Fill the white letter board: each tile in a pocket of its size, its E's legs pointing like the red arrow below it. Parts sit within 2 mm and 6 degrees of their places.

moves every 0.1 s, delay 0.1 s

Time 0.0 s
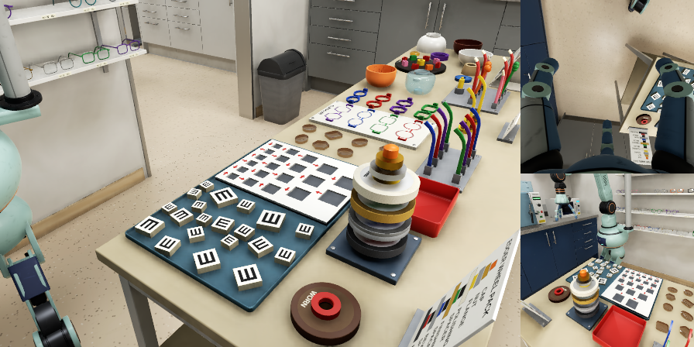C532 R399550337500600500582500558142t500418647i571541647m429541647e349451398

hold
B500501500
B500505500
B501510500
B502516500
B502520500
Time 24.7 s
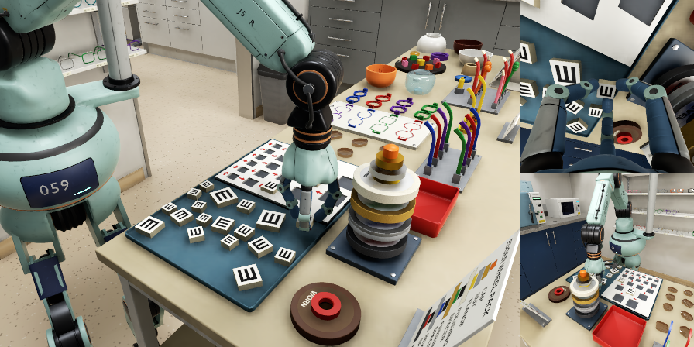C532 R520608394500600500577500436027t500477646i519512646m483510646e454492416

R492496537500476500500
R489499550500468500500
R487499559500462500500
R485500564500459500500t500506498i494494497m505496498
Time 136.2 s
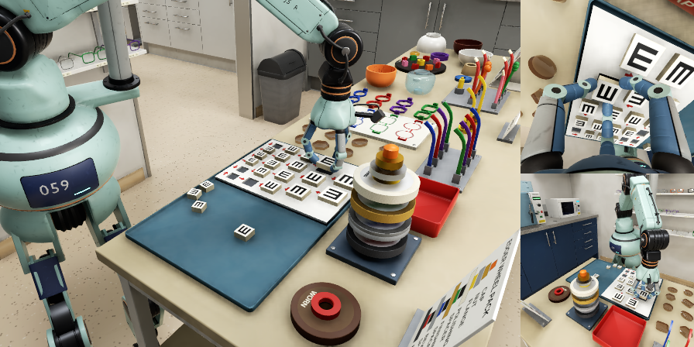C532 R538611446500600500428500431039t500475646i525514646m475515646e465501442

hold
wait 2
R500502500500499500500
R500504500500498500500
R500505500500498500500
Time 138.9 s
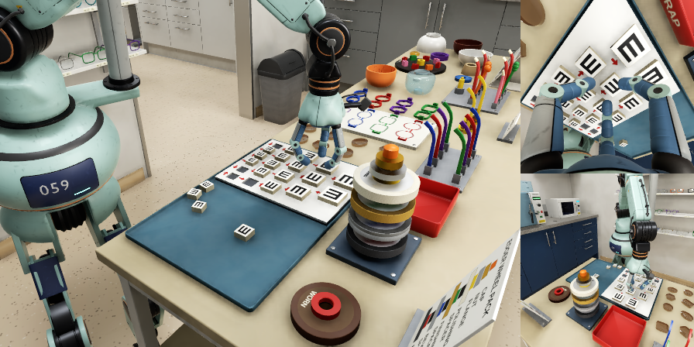C532 R528605434501600500483500402038t500472646i523513646m477513646e458490436

R473500469500452501500t500502500i497499500m503499500
R473500469500451500500t500499501i501501501m499501501
R473500470500452500500
R474500470500452501500t500499500
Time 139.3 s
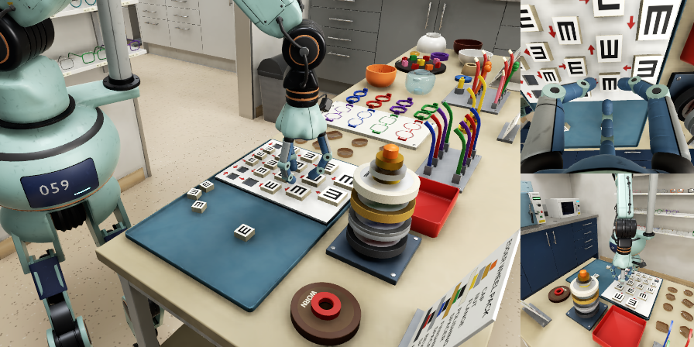C532 R517605421501600500552500415038t500472647i523514646m477513646e452484429

R474500469500451501500
R474500470500452501500m499500500
R474499470500452500500
R474500470500452500500
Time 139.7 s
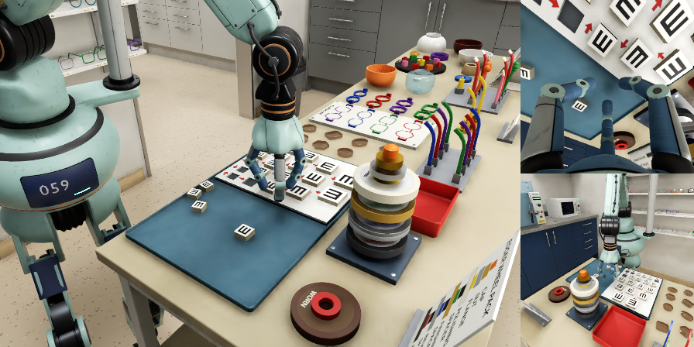C532 R507605409500600500593500463039t500472646i524514647m476514647e448480423

R474502470500454501500
R477506473500458501500
R481509478500464500500
R486511484499473500500
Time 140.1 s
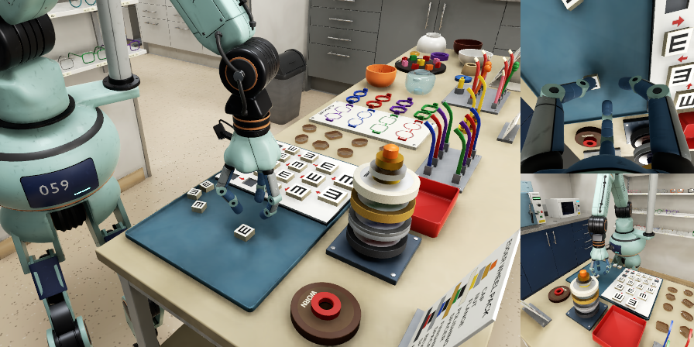C532 R495607396500600501594500533039t500472646i524514647m476514647e442478415

R491512489499482500500
R496510494500491500500
R499507498
R499503500
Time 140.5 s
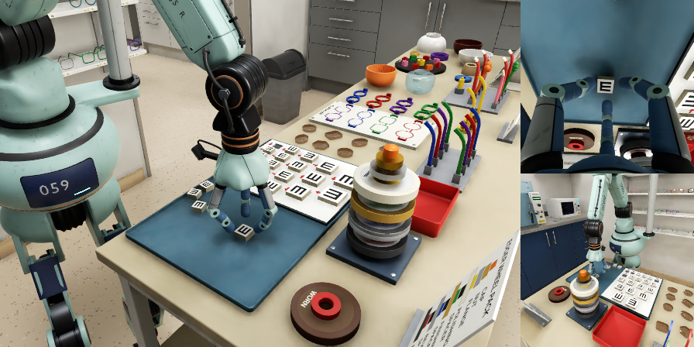C532 R493611392500600500588499548039t500472646i524514647m476514647e443480413

hold
hold
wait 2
R500503500
R500506500
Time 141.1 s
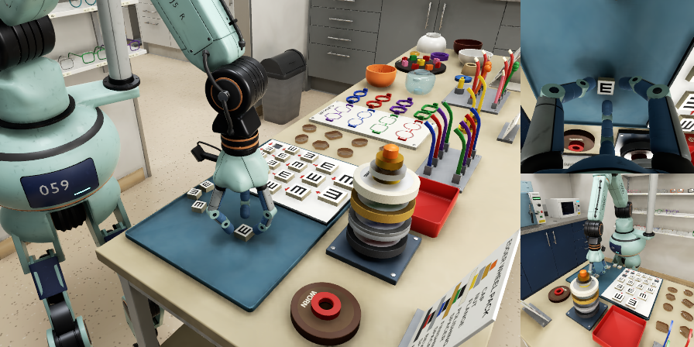C532 R493612393500600500588500548039t500472646i524514647m476514647e443481413

R500507500
R501506500t500504500i496497500m504498500
R500504500
R500502500t500504500i496497500m504498500
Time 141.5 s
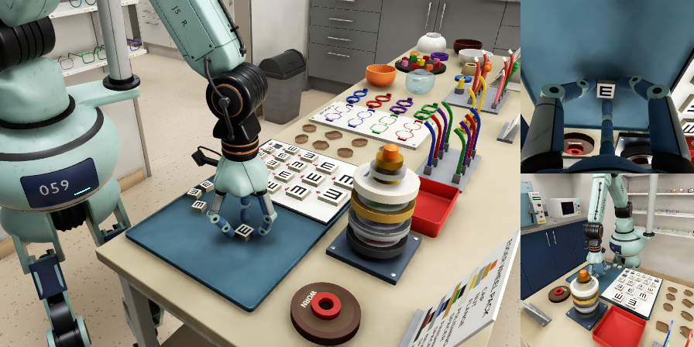C532 R493614393500600500588500548036t500474646i522513647m477513647e444482412

Rt500504500i496498500m504498500
Rt500501500i497499499m502499499
Rt500504498i494496497m506496497
Rt500507497i490494495m510494495
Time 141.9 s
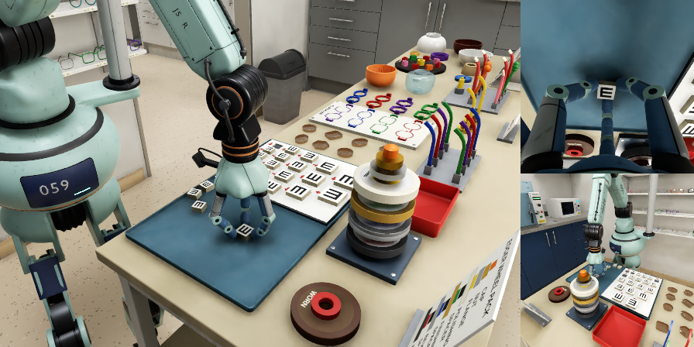C532 R493615393500600500588500548030t500476647i520512647m480511647e444482412

Rt500508496i490494495
Rt500508497
Rt500505498i494496497m505498498
R500497500t500504499
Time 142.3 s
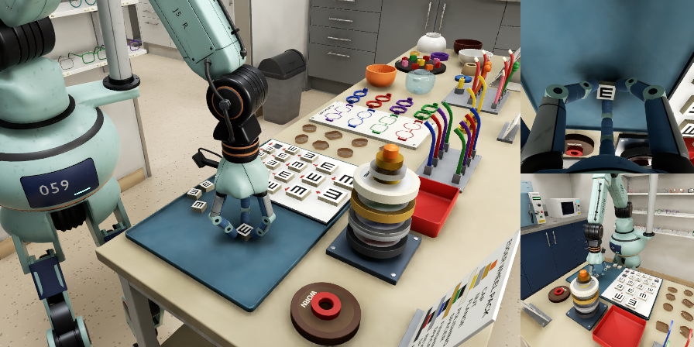C532 R493615393500600500588500548028t500477646i519511646m481510646e444482412

R500493500m506497498
R500488500
R500485501
R500484504500504501500
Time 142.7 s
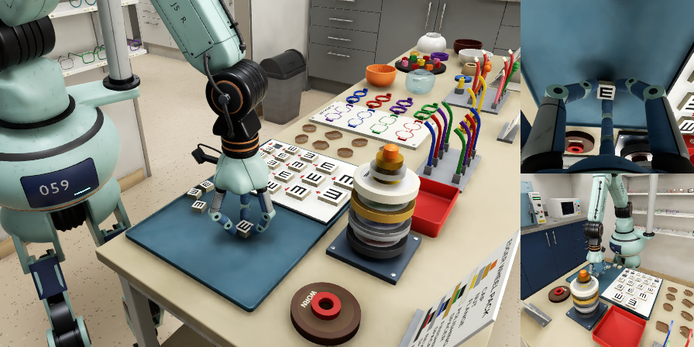C532 R493611393500600500588500548028t500477646i519511646m481511646e442479413

R500486509500510501500
R501491518500519500500
R502496527500528500500
R502499535500537500500
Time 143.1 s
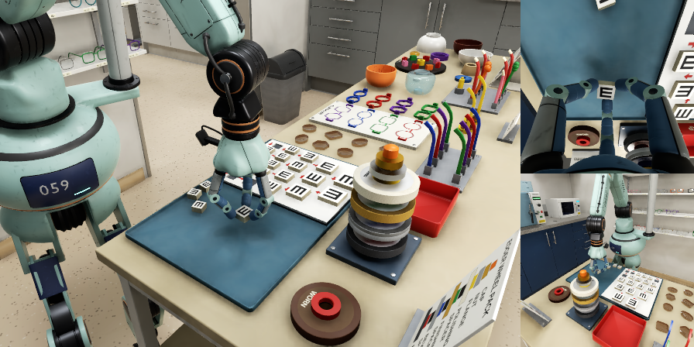C532 R493606398500600500596500529028t500477646i519511646m481511646e441476418

R503500542500545500500t500507497i492495497m507496497
R503500546500549500500i491494496m508496496
R502500546500550500500t500508497m509495496
R502501542500547500500
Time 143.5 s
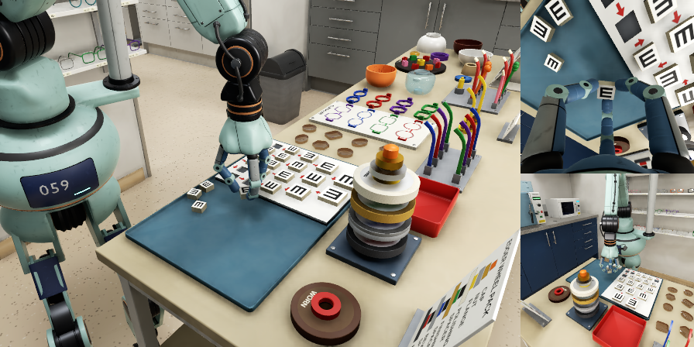C532 R494606417500600500593500463028t500477646i519511646m482511646e442473427

R503502538500542500500
R502504529500532500500
R501506521500524500500
R500508512501514500500
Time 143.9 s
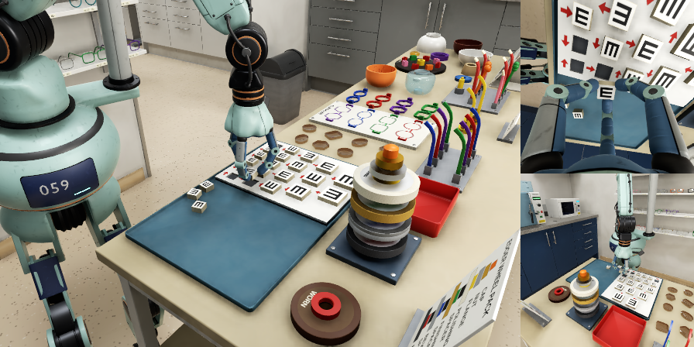C532 R495607432500600499559500419028t500477646i519511646m482511646e445474433

R500509506501506500500
R500507501t500505498i494495497m504497498
R501505500
R500503500
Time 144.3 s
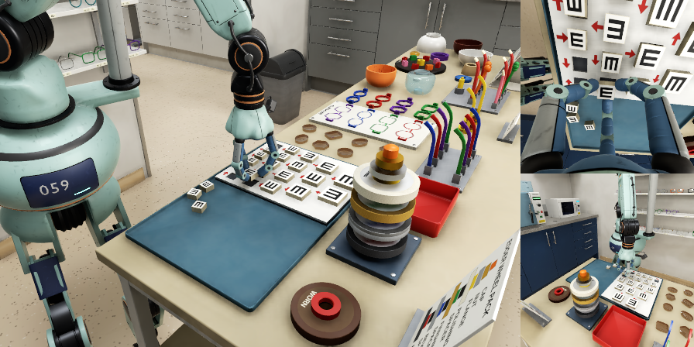C532 R495610434499600500551500414028t500477646i519511646m481511646e447476433

hold
hold
hold
hold
R500502499500501500500m506497498
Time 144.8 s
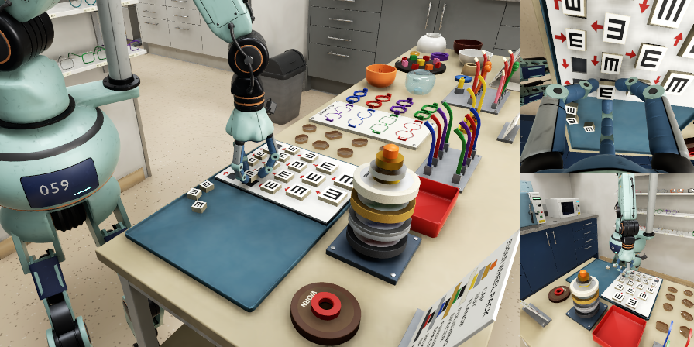C532 R495611434499600500551500414028t500477646i519511646m481510646e447476433

R500504498500502500500t500506498i493495497
R500505499
R501505500t500505498i495496497m505497498
R501503500t500502499i498499499m502499499
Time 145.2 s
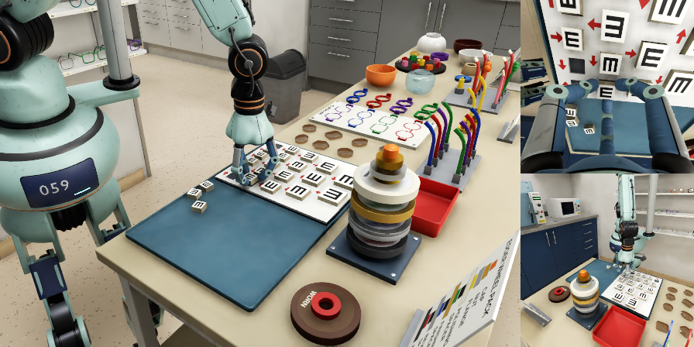C532 R495613434499600500550500413028t500477646i519511646m481511646e447477433

Rt500499500i501501500m499501500
Rt500497500i502501500m497501500
R499499500m498501500
hold
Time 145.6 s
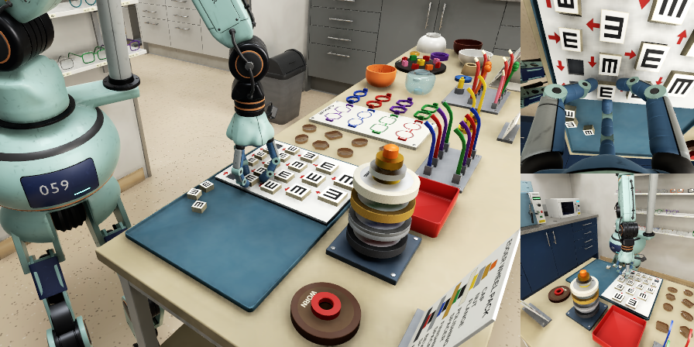C532 R495613434499600500550500413033t500474646i521512646m479512646e448477433

Ri502501500m498501500
Rm498501500
hold
Rt500499501i501501501m499501501
R500497500
R500494500
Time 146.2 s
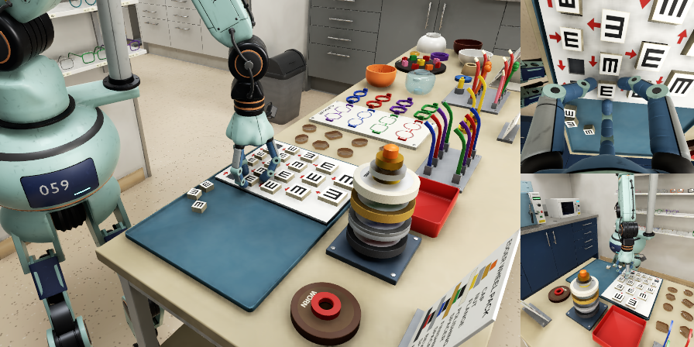C532 R495612434499600500550500413038t500473647i523513647m477513647e447477433

R500489500
R500486499
R496487497500499500500
R491488493500497500500
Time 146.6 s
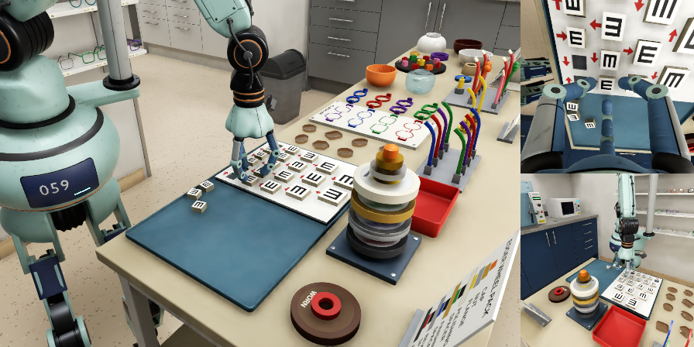C532 R494607433500600500550500413038t500473647i524513647m477513647e444473433

R484492486500493500500
R477496479500491500500
R470500473500488500500
R466502469500486500500
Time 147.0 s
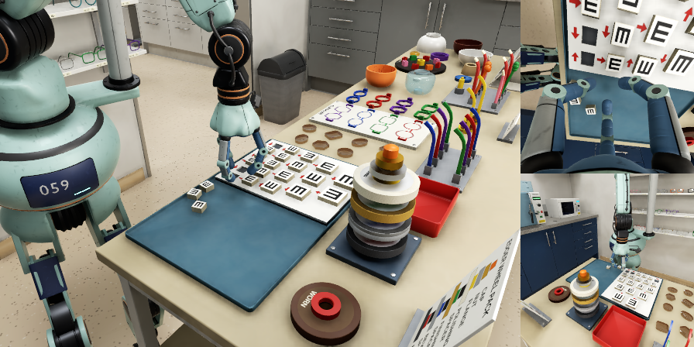C532 R485605424500600500561500421038t500473647i524513647m477513647e438469429

R467505471500487500500
R471508475499489501500
R479510482499492501500
R486512488500494500500
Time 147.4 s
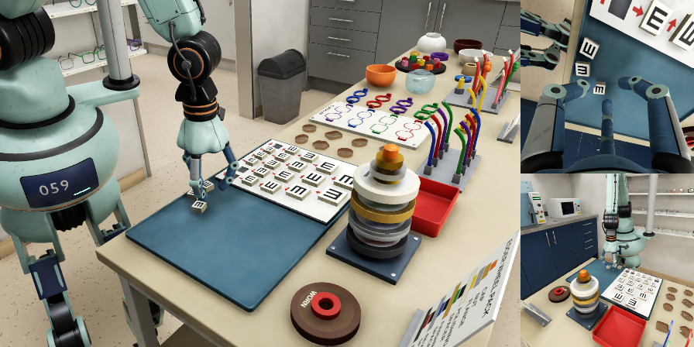C532 R472608413500600500574500432038t500473647i524513647m477513647e434468422

R493510493
R498507498
R500504500
hold
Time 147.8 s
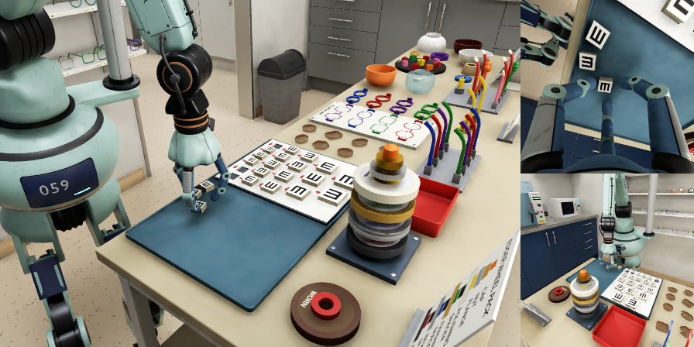C532 R471612412500600500576500434038t500473647i524513647m477513647e435470420

hold
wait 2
R500503500
R500506499
R500507499
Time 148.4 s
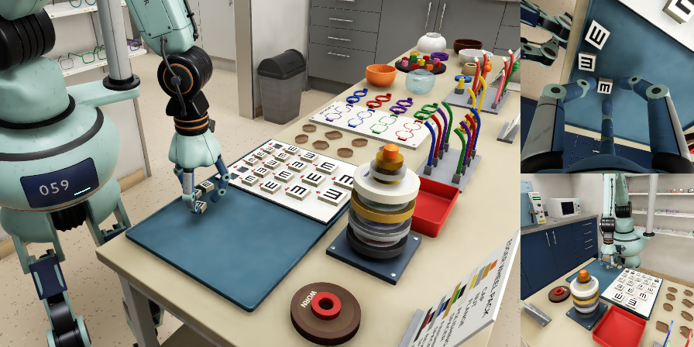C532 R471613411500600500575500434038t500473647i524513647m477513647e436471420

R500506499t500506500i495497500m505497500
R500504500
R500502500t500506500i495497500m505497500
Rt500506500i495497500m505497500
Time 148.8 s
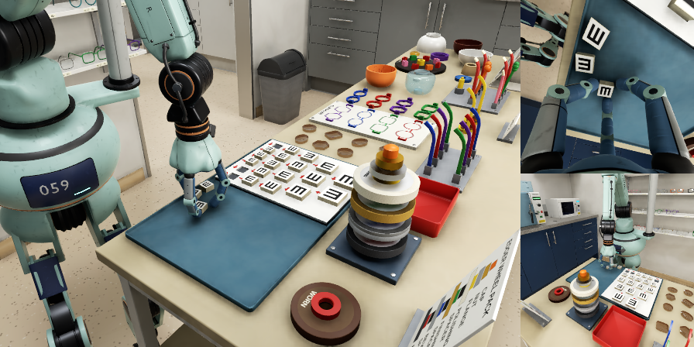C532 R471615411500600500575500434027t500479647i519511647m481511647e437472419

Rt500503499i496498498m504498498
Rt500506497i492496496m508496496
Rt500509496i488493494m511494494
hold
